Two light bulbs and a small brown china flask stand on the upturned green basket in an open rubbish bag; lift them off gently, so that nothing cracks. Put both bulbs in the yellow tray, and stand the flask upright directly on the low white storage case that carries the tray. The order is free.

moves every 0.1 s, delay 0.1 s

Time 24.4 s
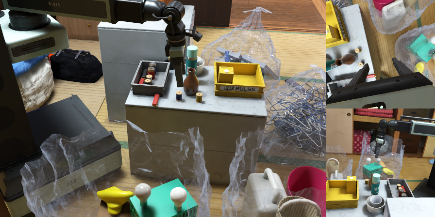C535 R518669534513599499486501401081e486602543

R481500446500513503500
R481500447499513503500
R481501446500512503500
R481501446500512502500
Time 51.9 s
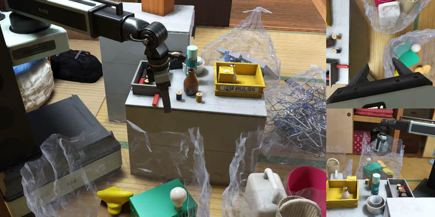C535 R503671498515599503514501401080e473605511

R492499444499506498500
R496499443499506499500
R501499443499506499500
R506500444499506498500
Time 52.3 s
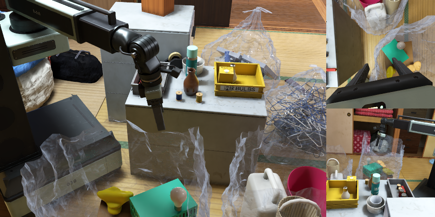C535 R499671475517598502505501400080e470605491

R509499445499506498500
R511499451499505499500
R512499460499504499500
R511500471499504499500
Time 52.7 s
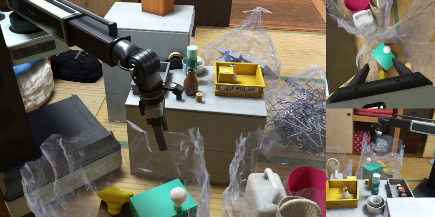C535 R503671452519598500497501400080e473605470

R508500481
R504500491
hold
hold
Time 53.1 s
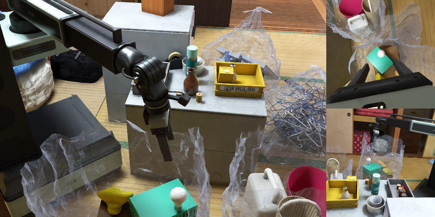C535 R506671443520598499494500400080e476605462

hold
hold
R501501500
R501505500e500506500
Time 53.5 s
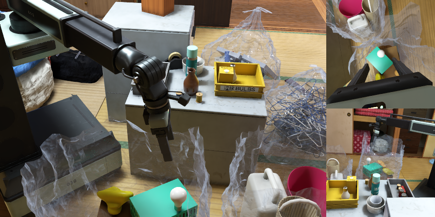C535 R506671443520598499494500400080e476605463

R500512500e499512500
R500518500e499518500
R500524500e501521500
R500528500e502522500
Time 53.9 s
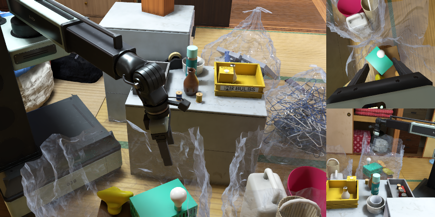C535 R506676443520598499494500400080e476610463

R500528500e502523500
R500528500e501523500
R500529501e500522500
R500528500e500522500
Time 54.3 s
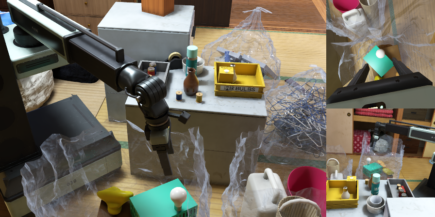C535 R506687443519598499494500400080e477620462

R500529500e500522500
R500528500e499522500
R500528500e499523500
R500529500e500523500
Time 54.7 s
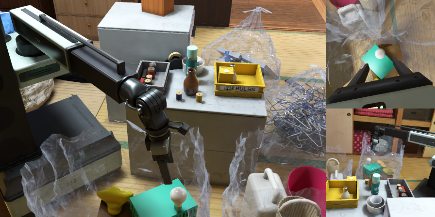C535 R506697443519598499494500400080e477630463

R500528500e500522500
R500528500e500522500
R500526500e499522500
R500522500e497522500
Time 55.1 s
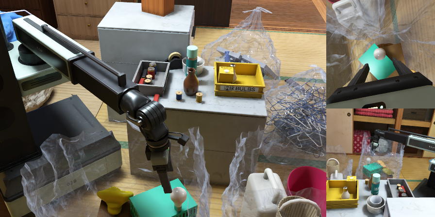C535 R506707443519598499494500400080e477640462

R500515500e497516500
R500507500e498507500
hold
hold
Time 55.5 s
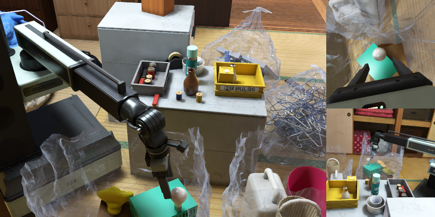C535 R506712443520598499494500400080e476646463

hold
R500504500e499504500
R500512500e499512500
R500520500e500519500
R500526500e501523500
R500528500e502523500
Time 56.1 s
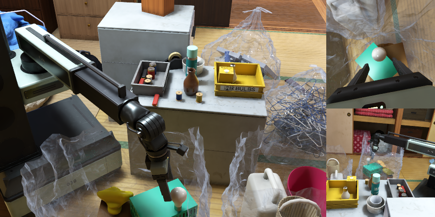C535 R506716443520598499494500400080e476651463

R500528500e502523500
R500525500e499523500
R500518501e497518500
hold
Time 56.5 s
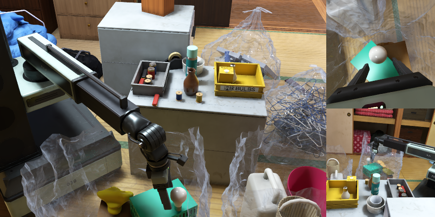C535 R506727443520598499494500400080e477661462

R500500500
hold
hold
hold
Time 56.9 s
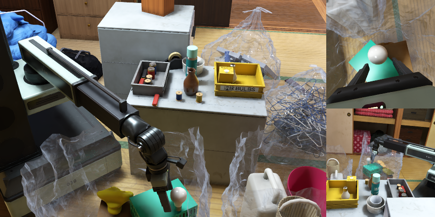C535 R506729443520598499494500400080e476663463

R510500499
R521500499500500500497
R526500498
R523499498500501499500
R514499499
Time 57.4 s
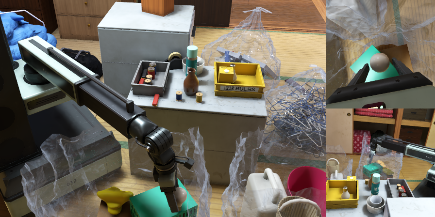C535 R513729442520598499494500400080e483663462

R505499500500500499497
hold
R500500500500500500497
hold
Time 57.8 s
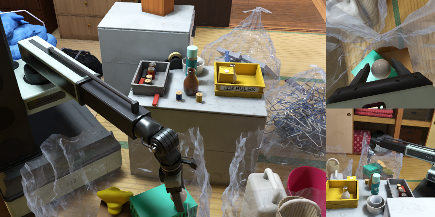C535 R517729442521598499493500400074e486663461

R500500500500500500497
hold
R500500500500500500497
hold
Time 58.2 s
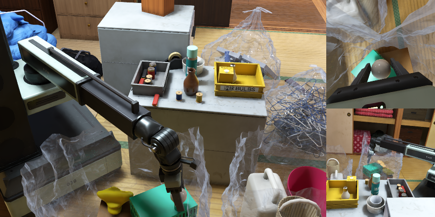C535 R517729442521598499493500400068e486663461

R500500500500500500497
hold
R500500500500500500497
hold
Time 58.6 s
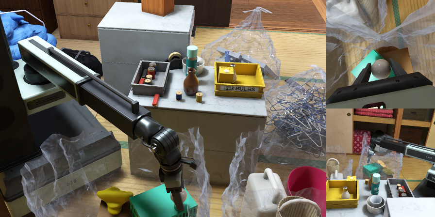C535 R517729442521598499493500400062e486663461

R500500500500500500497
hold
R500500500500500500497
hold
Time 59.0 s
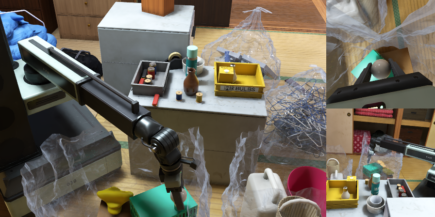C535 R517729442521598499493500400056e486663461

hold
R500500500500500500496
R500500500500500500509
hold
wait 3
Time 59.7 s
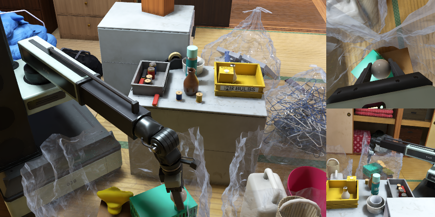C535 R517729442521598499493500400055e486663461

hold
R499499500500500498500
R497498500500500497500
R493497501500500495500
R489496501499500494500
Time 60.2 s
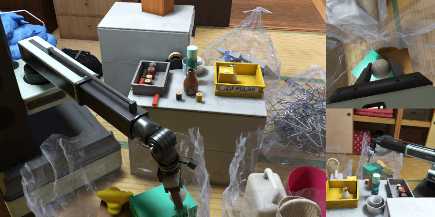C535 R516728442524597499493500400055e484663461

R484496501499500494500
R483496501500500494500
R485496501500500495500
R489497501500500497500
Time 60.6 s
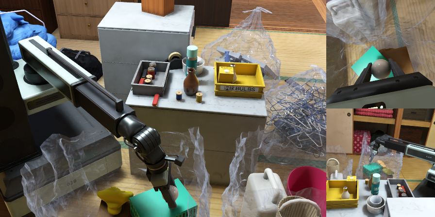C535 R510727443532595498493500400055e473663463

R494499501
hold
R500500500500500500500
hold
R500499500
R500497500
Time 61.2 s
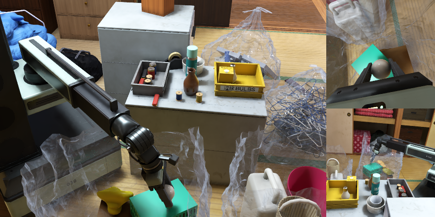C535 R507726443534594498493500400055e469663464

R500493500e499494500
R500489500e500489500
R500485500e500485500
R500480500e499481500
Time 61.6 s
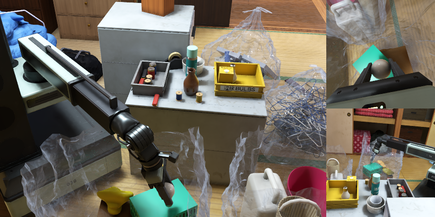C535 R507723443534594498493500400055e469661463

R500476500e499478500
R500473500e497477501
R500470500e495477501
R500472500e496478501
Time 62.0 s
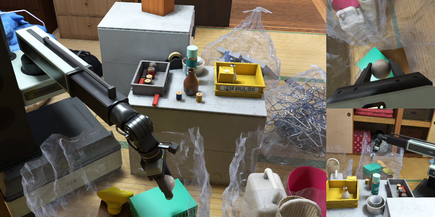C535 R507713443535594498493500400055e468652463

R500472500e498478501
R500471500e498478501
R500471500e498478501
R500472500e499478500
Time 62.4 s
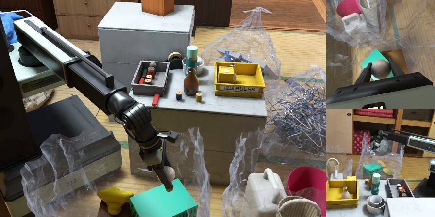C535 R507703443536593498493500400055e468642464

R500472500e500478500
R500472500e499478500
R500472500e499477500
R500472500e499477500
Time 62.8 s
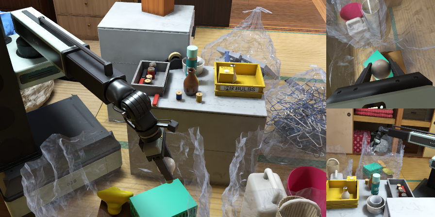C535 R507693443536593498493500400055e468632464

R500472500e499478500
R500472500e499477500
R500471500e499478501
R500472500e499478501
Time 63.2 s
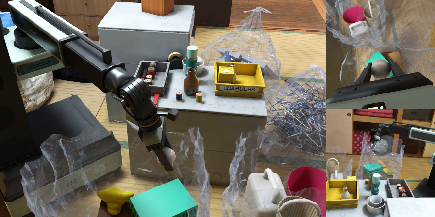C535 R507683443536593498493500400055e468622464

R500472500e499478500
R500472500e499477500
R500472500e499477501
R500472500e499477501
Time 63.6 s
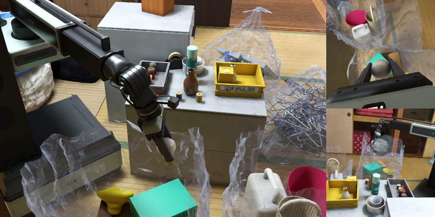C535 R507673443536593498493500400055e467612464

R500473500e500477501
R500472500e500478501
R500474500e500477500
R500477500e503477500
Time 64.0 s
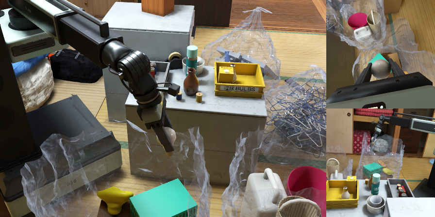C535 R507663443536593498493500400055e468602464

R501482500e503481500
R500488500e502488500
R500495500
hold
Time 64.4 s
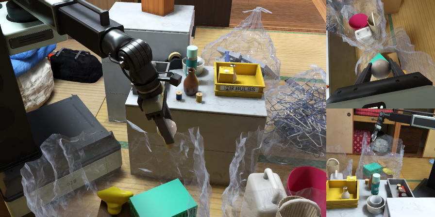C535 R507656443534594498493500400055e469594463

hold
R497499509
R494499520
R492500533500499501500
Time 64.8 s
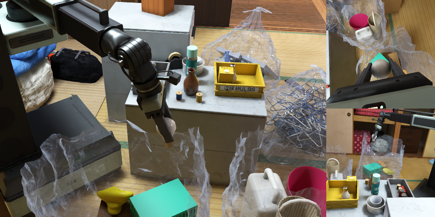C535 R506656445534594498493500400055e468593465

R492501543
R494501550500499501500
R497501554500499501500
R501502555500498502500
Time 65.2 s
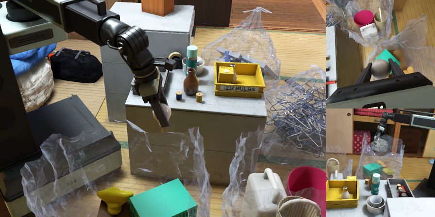C535 R504656464533594497494499400055e465593481

R505501555
R510501555501499501500
R513501554501499501500
R517501553501498501500
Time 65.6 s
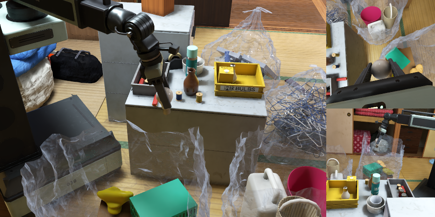C535 R506657487531595498496499400055e466593502

R520501552501498501500
R523501550501499501500
R525501549501499501500
R528501548501499501500
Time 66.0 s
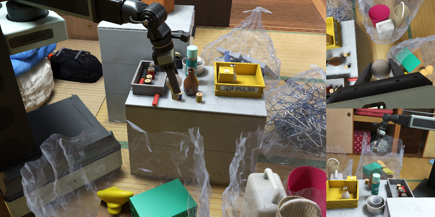C535 R515657509529596498498499400055e473593520

R530501547501499501500
R531501546501498501500
R532501545
R534500543501499500500
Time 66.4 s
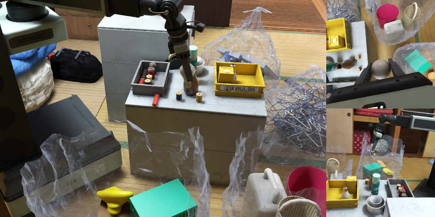C535 R528658529527596499500499400055e485593536

R536500542501499501500
R537500542
R537500541500499501500
R538500540500498500500
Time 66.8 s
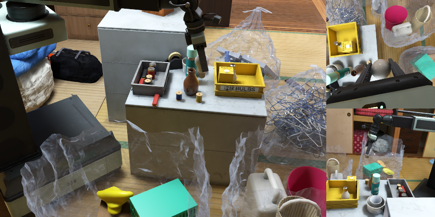C535 R543658547526597500500500400055e500593551

R539500539500498500500
R540500538
R540500538501499501500
R541501537
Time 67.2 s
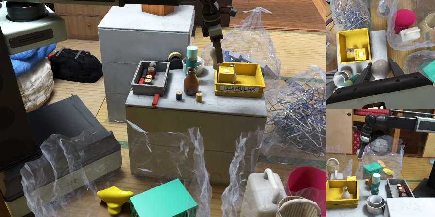C535 R560658564524597500502499400055e516593565

R541500536500499501500
R542500536500498501500
R542500536
R543501535501499500500
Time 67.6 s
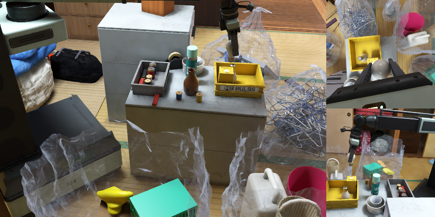C535 R577659579522598501505500400055e535593578

R542500534500499500500
R538500529500499500500
R532500525500499500500
R524499518
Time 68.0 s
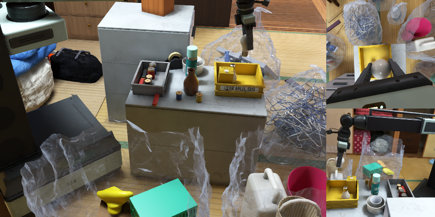C535 R594659593521598501506499400055e553593591

R516500512
R507499505
R502500502
hold
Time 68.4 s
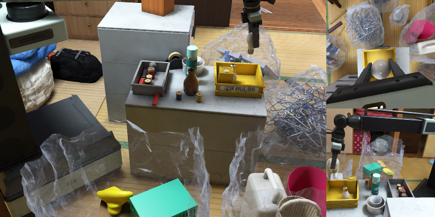C535 R600659597521598501506500400055e561593595

hold
hold
R500503499e501503499
R500508499e501509499
R500515500e501515499
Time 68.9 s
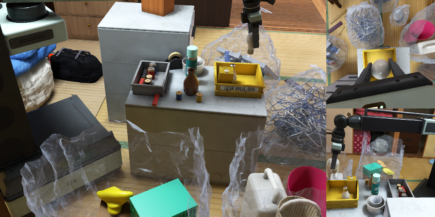C535 R600660597521598501506500400055e561594595

R500520500e501520500
R500526500e503522500
R500530500e505523500
R500530500e504523500
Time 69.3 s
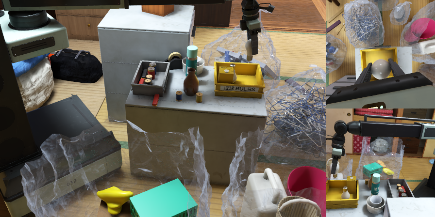C535 R600668597521598501506500400055e561601595

R500528500e502523500
R500529500e501522500
R500529500e501523500
R500528500e501522500
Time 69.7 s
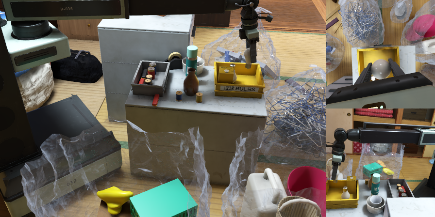C535 R600679597520598501506500400055e562612595

R499529500e501523500
R500529500e501523500
R500529500e501523500
R500528500e501523500
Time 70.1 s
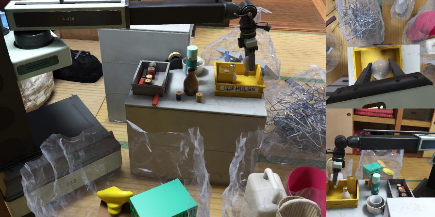C535 R600689597520598501506500400055e562622595

R500528500e501523500
R500528500e501522500
R500526500e500523499
R500521500e498521499
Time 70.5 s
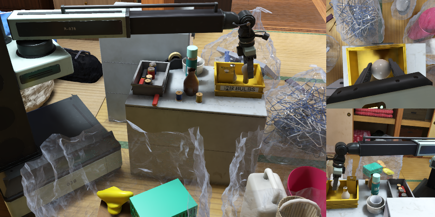C535 R600698597520598501506500400055e562632595

R500513500e498514499
hold
hold
hold
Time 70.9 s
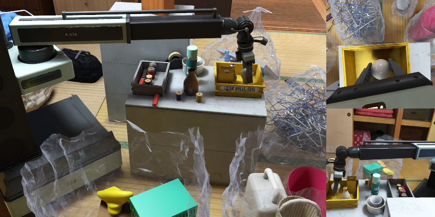C535 R600703597521598501506500400055e561638595

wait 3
R500501500
R500502500
R500503500
R500500500
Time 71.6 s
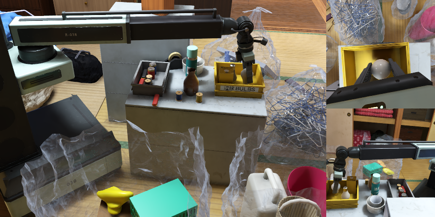C535 R600703597521598501506500400055e561638595

hold
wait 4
R500500500
R500501500
hold
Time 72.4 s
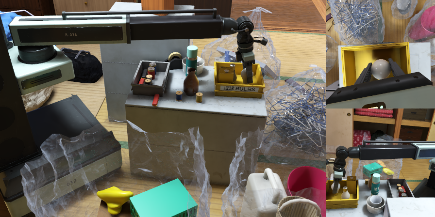C535 R600703597521598501506500400055e561638595

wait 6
R500500500500500500517
hold
hold
hold
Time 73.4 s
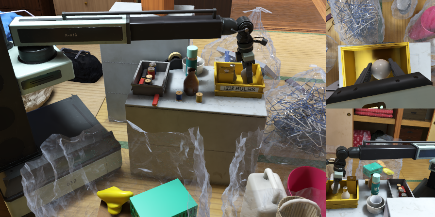C535 R600704597521598501506500400064e561638595

hold
hold
R500498500
R500494500e500494500
R500487500e500487500
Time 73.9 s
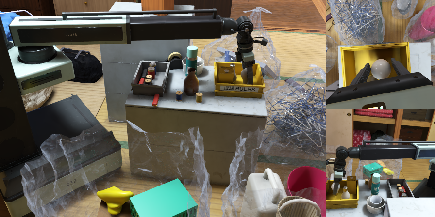C535 R600704597521598501506500400072e561638595

R500480500e499481500
R500473500e498478500
R500470500e496477500
R500471500e497477500
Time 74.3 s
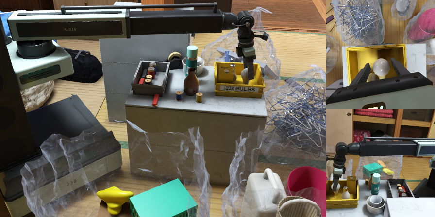C535 R600696597522598501506500400072e561631595

R500471500e499477500
R500471500e499478500
R500471500e499477500
R500472500e500478500
